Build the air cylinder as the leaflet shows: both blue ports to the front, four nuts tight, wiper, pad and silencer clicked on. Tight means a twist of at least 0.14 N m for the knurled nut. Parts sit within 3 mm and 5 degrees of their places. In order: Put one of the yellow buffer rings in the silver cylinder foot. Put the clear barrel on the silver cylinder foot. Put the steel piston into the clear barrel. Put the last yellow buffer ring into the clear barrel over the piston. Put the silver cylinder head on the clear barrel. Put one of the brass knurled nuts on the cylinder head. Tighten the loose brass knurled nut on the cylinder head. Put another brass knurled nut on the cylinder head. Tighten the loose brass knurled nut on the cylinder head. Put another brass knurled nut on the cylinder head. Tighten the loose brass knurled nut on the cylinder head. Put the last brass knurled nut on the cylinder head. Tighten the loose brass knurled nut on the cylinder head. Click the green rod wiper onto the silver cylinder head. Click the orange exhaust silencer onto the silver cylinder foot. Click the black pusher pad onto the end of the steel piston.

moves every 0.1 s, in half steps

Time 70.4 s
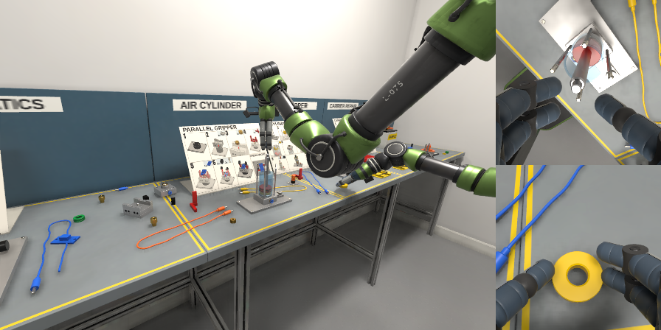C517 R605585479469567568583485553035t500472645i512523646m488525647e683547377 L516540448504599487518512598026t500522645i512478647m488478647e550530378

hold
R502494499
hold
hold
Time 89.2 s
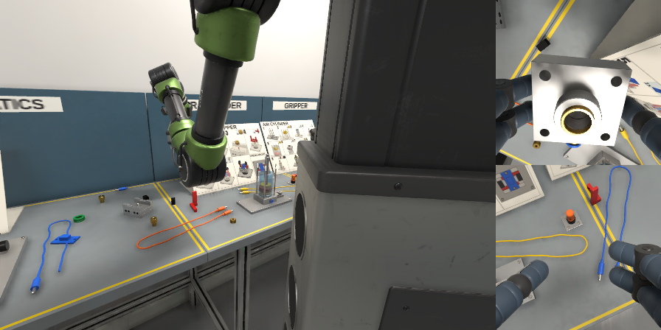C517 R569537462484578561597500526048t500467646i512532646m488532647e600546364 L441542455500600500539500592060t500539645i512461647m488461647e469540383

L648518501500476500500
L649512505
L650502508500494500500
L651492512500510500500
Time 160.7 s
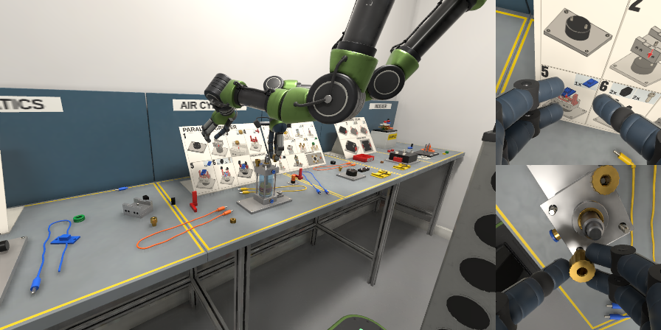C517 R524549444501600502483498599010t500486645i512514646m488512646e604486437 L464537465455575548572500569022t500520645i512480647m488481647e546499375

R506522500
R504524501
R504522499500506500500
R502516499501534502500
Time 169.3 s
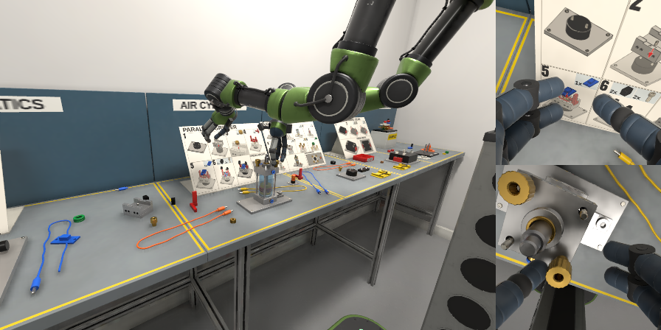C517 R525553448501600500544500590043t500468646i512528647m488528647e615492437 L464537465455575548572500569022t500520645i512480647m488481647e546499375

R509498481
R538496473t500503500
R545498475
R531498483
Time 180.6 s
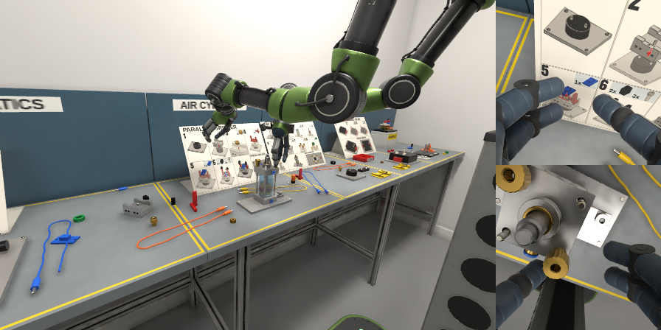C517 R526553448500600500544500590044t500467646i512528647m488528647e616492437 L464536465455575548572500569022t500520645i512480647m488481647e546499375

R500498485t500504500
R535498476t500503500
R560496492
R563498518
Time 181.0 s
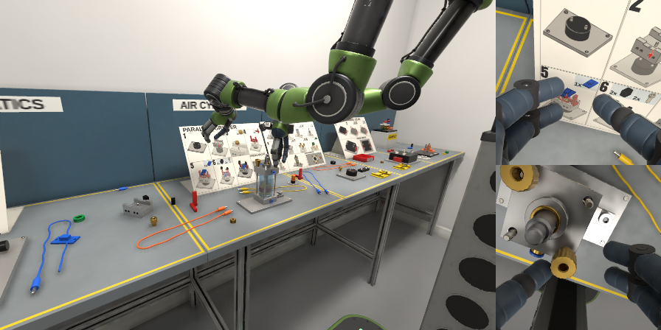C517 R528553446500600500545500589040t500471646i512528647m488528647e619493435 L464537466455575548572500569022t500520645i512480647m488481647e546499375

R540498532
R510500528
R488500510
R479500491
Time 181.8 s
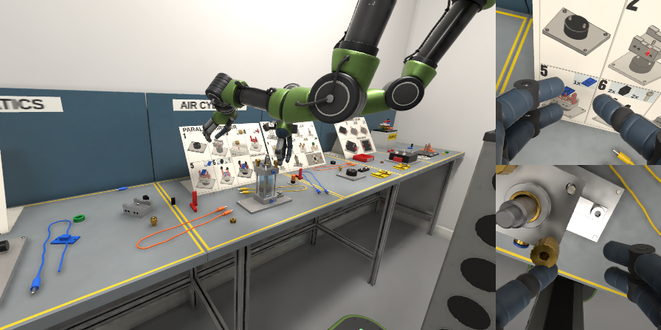C517 R530554448501600499544500590037t500474645i512528647m488528647e619493436 L465536465454575548572500569022t500520645i512480647m488481647e546499375

R460496505t500495501
R464498497
R498500484t500503500
R534498472t500503500
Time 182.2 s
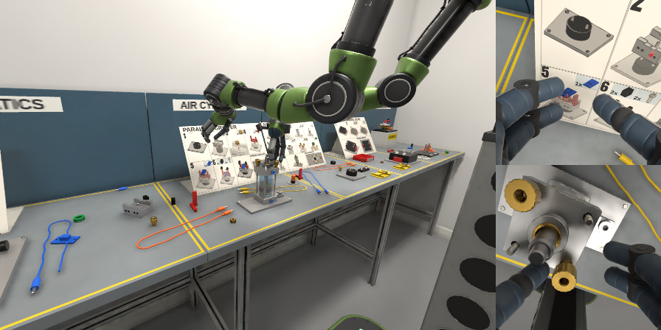C517 R524554448501600500544500590043t500468646i512528647m488528647e615491437 L463537466455575548572500569022t500520645i512480647m488481647e546499375

R547496475
R536496482
hold
hold
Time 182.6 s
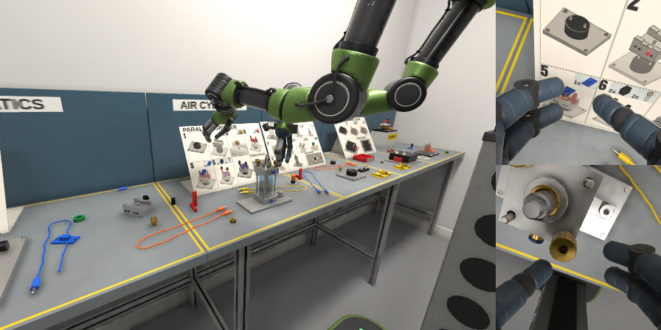C517 R530553445500600500545500589041t500470646i512528647m488528647e620494435 L464536465455575548572500569022t500520645i512480647m488481647e546499375

hold
hold
hold
hold
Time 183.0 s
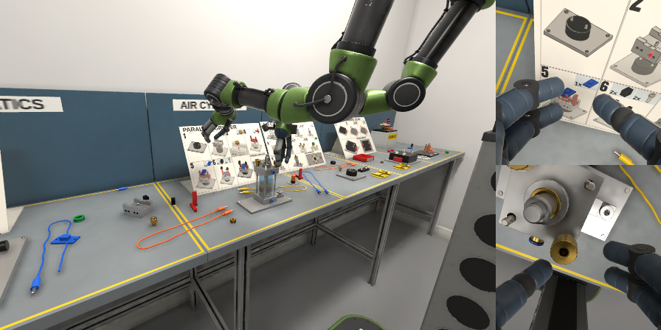C517 R529553445500600500545500589041t500470646i512528647m488528647e620494435 L464537466455575548572500569022t500520645i512480647m488481647e546499375

R522498521
R533498538
R524500541
R504500528
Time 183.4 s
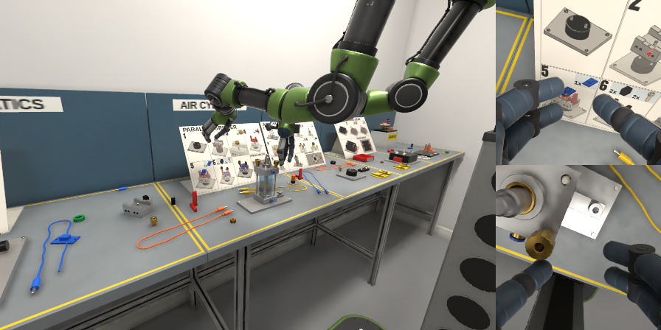C517 R533553449500600500545500589041t500470646i512528647m488528647e622495436 L464537465455575548572500569022t500520645i512480647m488481647e546499375

R487498506
R482498488
R477498484
R470498488t500498500
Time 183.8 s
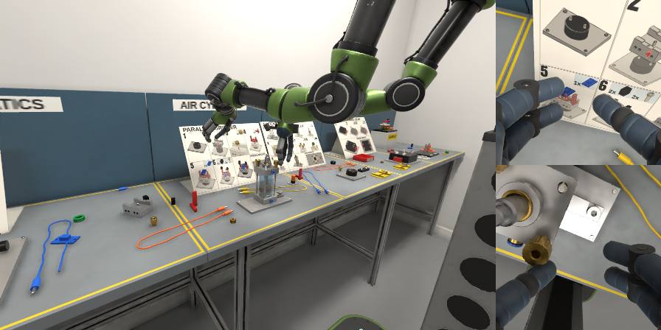C517 R531553449501600500544500590037t500474645i512528647m488528647e620494436 L464536465455575548572500569022t500520645i512480647m488481647e546499375

R466498497t500496500
R462496504t500495500
R460496505t500496500
R470496496
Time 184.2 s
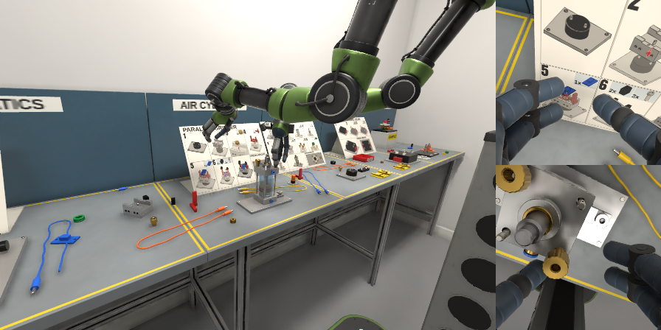C517 R526553448500600500544500590044t500467646i512528647m488528647e616492437 L464536465455575548572500569022t500520645i512480647m488481647e546499375

R505500482t500503500
R539498477t500503500
R562496498
R562496522
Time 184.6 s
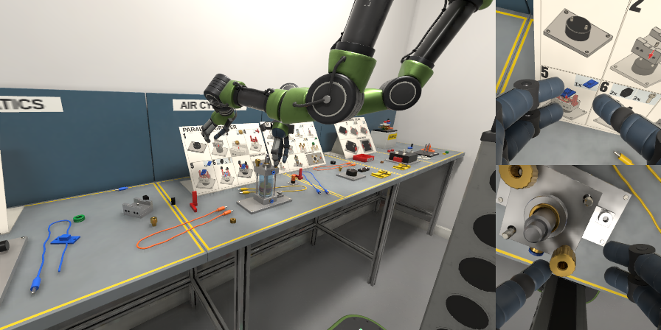C517 R529553446500600500545500589041t500470646i512528647m488528647e620494435 L464537466455575548572500569022t500520645i512480647m488481647e546499375

R534498532
R505500526
R485500506
R481500491
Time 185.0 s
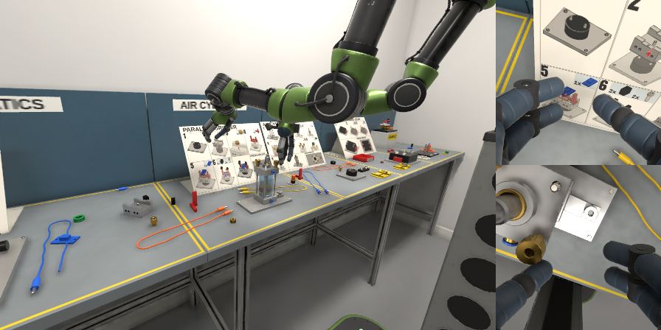C517 R532553450500600500545500589040t500471645i512528647m488528647e621494436 L464537465455575548572500569022t500520645i512480647m488481647e546499375

R477500484
R470498488
R466498497t500495501
R462498504t500494501
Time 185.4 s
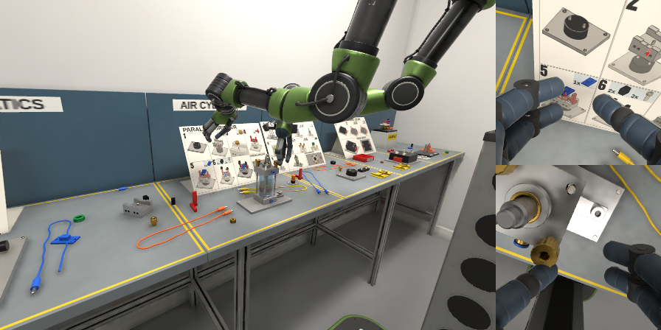C517 R530554448501600499544500590037t500474645i512528647m488528647e619493436 L465536465454575548572500569022t500520645i512480647m488481647e546499375

R457496503t500494501
R464496496
R502500483t500503500
R539498477t500503500
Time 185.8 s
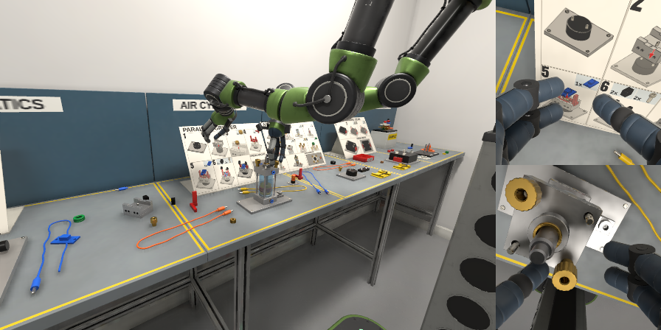C517 R524554448501600500544500590043t500468646i512528647m488528647e615491437 L463537466455575548572500569022t500520645i512480647m488481647e546499375

R563496497
R562496522t500502500
R536498532
R505500526
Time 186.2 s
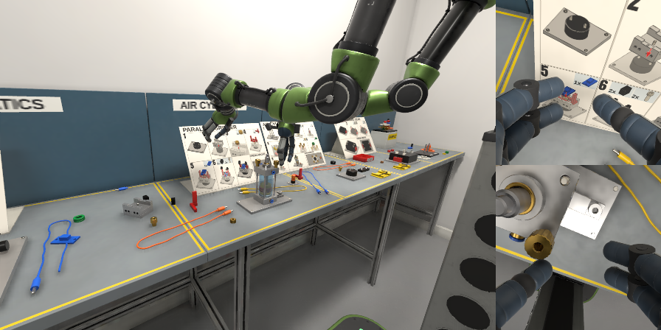C517 R533553449500600500545500589041t500470646i512528647m488528647e623495436 L465536465455575548572500569022t500520645i512480647m488481647e546499375

R485500506
R479500491
R477500484
R472498487
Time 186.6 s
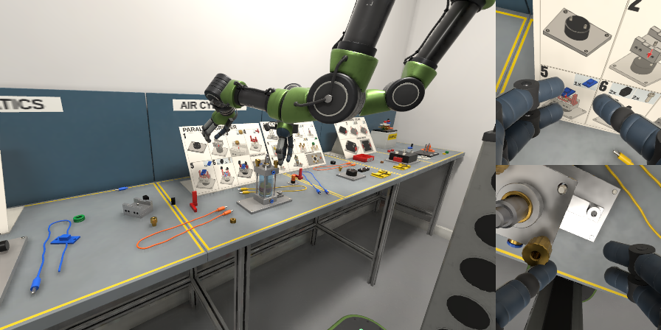C517 R531553449501600500544500590036t500475645i512528647m488528647e620494436 L464537466455575548572500569022t500520645i512480647m488481647e546499375

R466496497t500495501
R461496502t500492501
R454496500t500490501
R455496494t500489501
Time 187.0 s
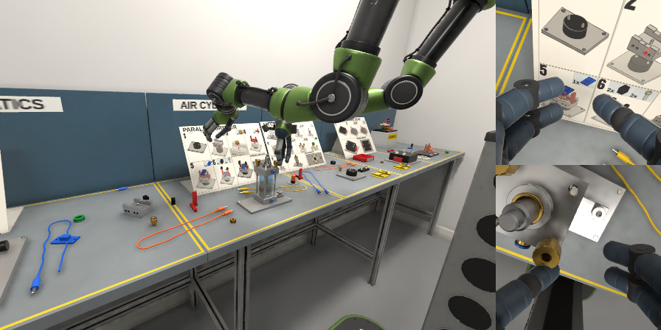C517 R530554448502600499543500590037t500474645i512528647m488528647e617492437 L465536465454575548572500569022t500520645i512480647m488481647e546499375

R478494487t500491501
R528502480t500499500
R558498499t500503500
R567496523t500504500
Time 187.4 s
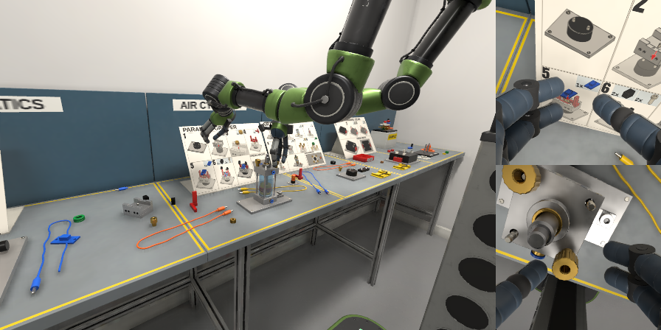C517 R528554446501600500545500590044t500467646i512528647m488528647e619494435 L463537466455576548572500569022t500520645i512480647m488481647e546499375

R542496532t500504500
R509498525
R485500504
R476500490
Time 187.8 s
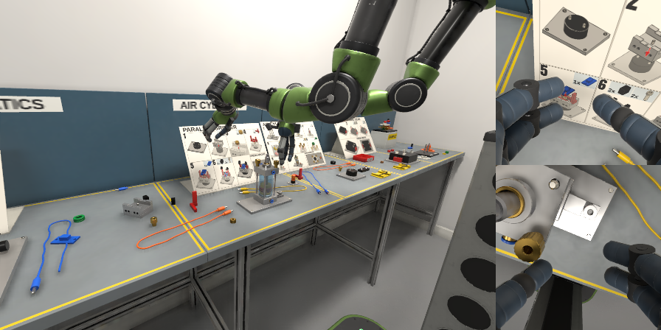C517 R532553450500600500545500589041t500470646i512528647m488528647e621494436 L465536465454575548572500569022t500520645i512480647m488481647e546499375

R475500484
R470500488
R466498497t500494501
R461498502t500492502
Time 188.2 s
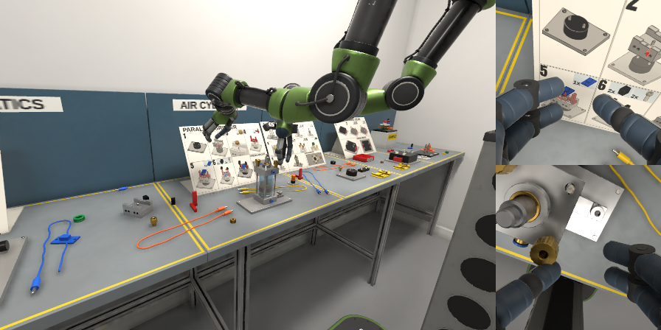C517 R531553448501600499544500590033t500478644i512528647m488528647e619493436 L465536465454575548572500569022t500520645i512480647m488481647e546499375

R454498500t500490502
R455498494t500488502
R475496486t500488502
R522500483
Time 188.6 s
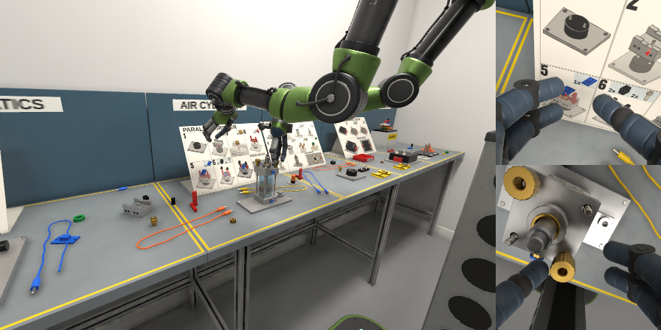C517 R525553447500600500544500590044t500467646i512528647m488528647e615491437 L464536465455575548572500569022t500520645i512480647m488481647e546499375

R554500502t500503500
R565496524t500505500
R542496532t500505499
R510498522
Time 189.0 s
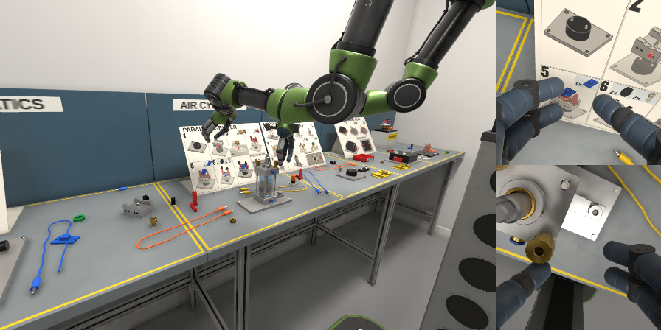C517 R533553449500600500545500589041t500470646i512528647m488528647e623495436 L464536465455575548572500569022t500520645i512480647m488481647e546499375

R485498504
R476500490
R475500484
R470500488
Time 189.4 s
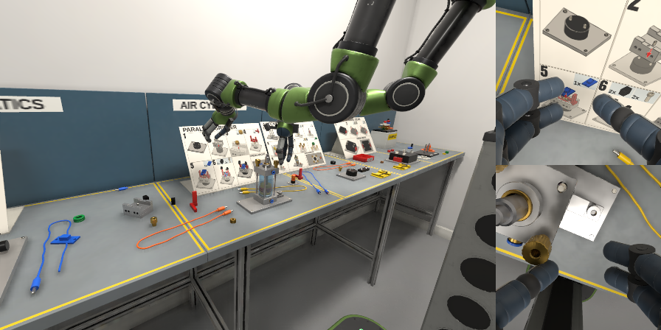C517 R532553449501600499544500590034t500477644i512528647m488528647e620494436 L464537466455575548572500569022t500520645i512480647m488481647e546499375

R466498497t500493502
R459498503t500489503
R452498501t500487503
R450498493t500484504
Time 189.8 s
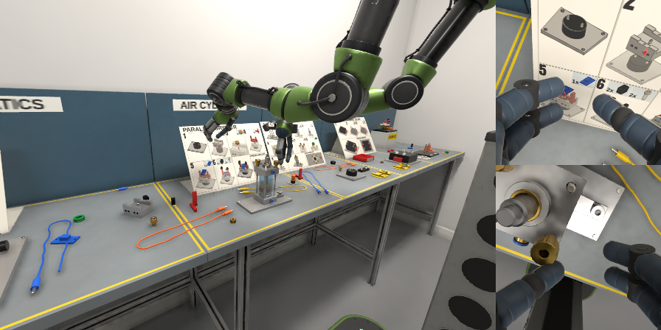C517 R531553448502600499543500590030t500481643i512528647m488528647e618492437 L466536465454575548572500569022t500520645i512480647m488481647e546499375

R471498485t500482504
R492498479t500478504
R499498480t500474504
R499498482t500473504
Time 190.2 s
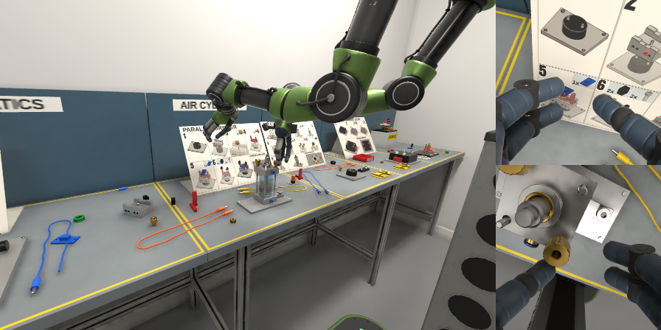C517 R529553446500600499544501590044t500467646i512528647m488528647e619493436 L464537466454575547572500569022t500520645i512480647m488481647e546499375

Rt500497500
Rt500509499
Rt500512499
Rt500508499
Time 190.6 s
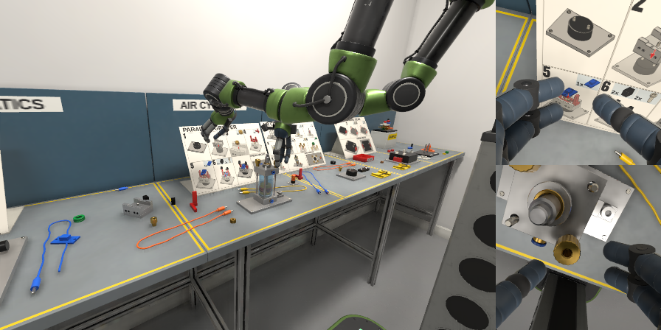C517 R529553444500600500545500590044t500467646i512528647m488528647e620494435 L464536465455575548572500569022t500520645i512480647m488481647e546499375

hold
hold
R496500499
R496500499
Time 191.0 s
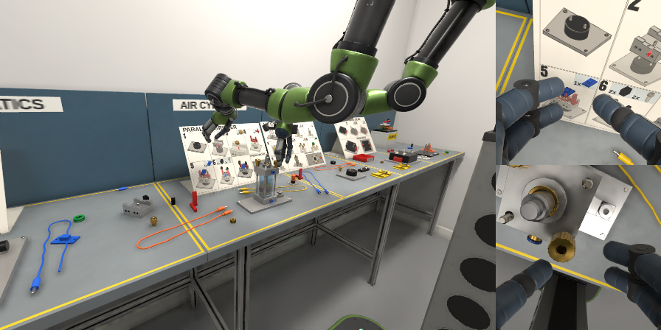C517 R530553445500600500545500589041t500470646i512528647m488528647e620494435 L464537466455575548572500569022t500520645i512480647m488481647e546499375

R498500499
hold
hold
hold
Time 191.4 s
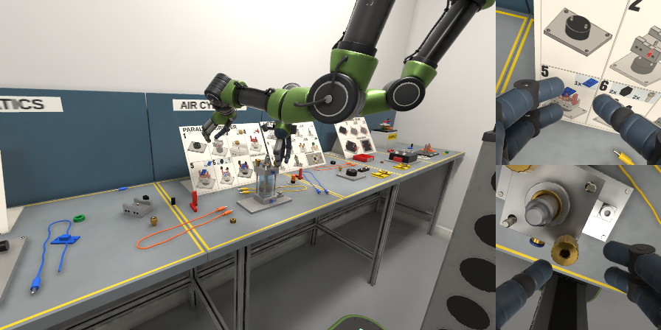C517 R529554445500600500545500589041t500470646i512528647m488528647e620494435 L464537465455575548572500569022t500520645i512480647m488481647e546499375

hold
R503500503
R518498522
R534498540
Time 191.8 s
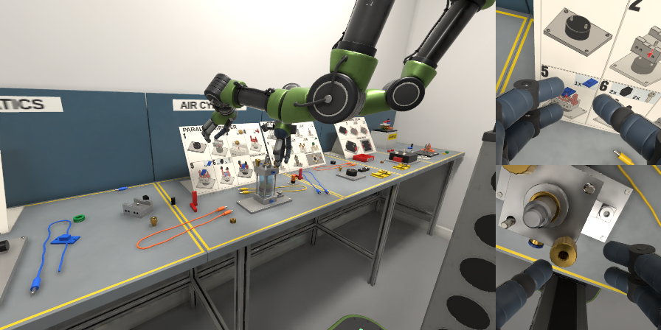C517 R529554446500600500545500589041t500470646i512528647m488528647e620494435 L464537465455575548572500569022t500520645i512480647m488481647e546499375

R526498541
R506498528
R489500505t500501500
R480498489
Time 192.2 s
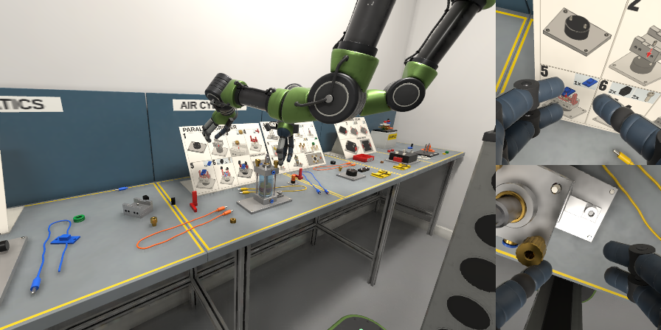C517 R532554450501600499544500590041t500471646i512528647m488528647e621494436 L464536465455575548572500569022t500520645i512480647m488481647e546499375

R473498487
R466498489
R460498499t500495501
R455498504t500491502
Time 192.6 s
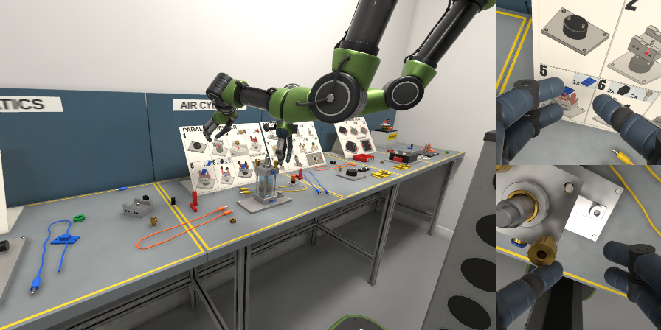C517 R531554448502600499543500590031t500480644i512528647m488528647e619493436 L465536466454575548572500569022t500520645i512480647m488481647e546499375

R449496502t500488502
R446496494t500485503
R467496486t500483503
R491496484t500479504
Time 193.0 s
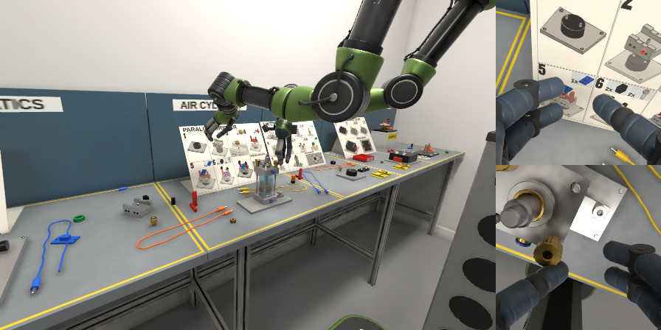C517 R530554447502600499542500591027t500484642i512528647m488528647e617492437 L466536465454575548572500569022t500520645i512480647m488481647e546499375

R511496501t500475504
R525496524t500478502
R529500531t500499500
R514496521t500509500
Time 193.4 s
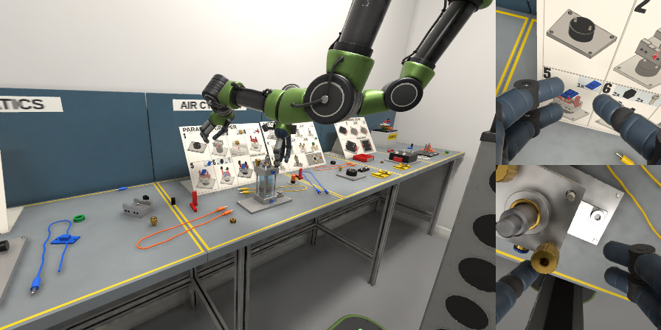C517 R530554449500600500544500590052t500459646i512528647m488528647e621494436 L462537465455575548572500569022t500520645i512480647m488481647e546499375

R499496502t500512499
R490498492t500513499
R476498490t500513498
R469498492t500511498
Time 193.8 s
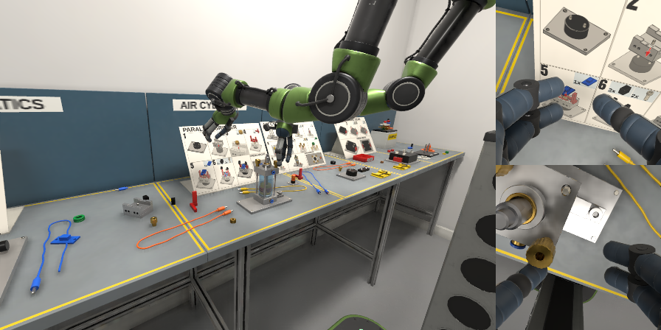C517 R531554449500600500544500590044t500467646i512528647m488528647e619493436 L465536465454575548572500569022t500520645i512480647m488481647e546499375

R467498501t500510498
R465496508
R463494508
R473496499t500509498
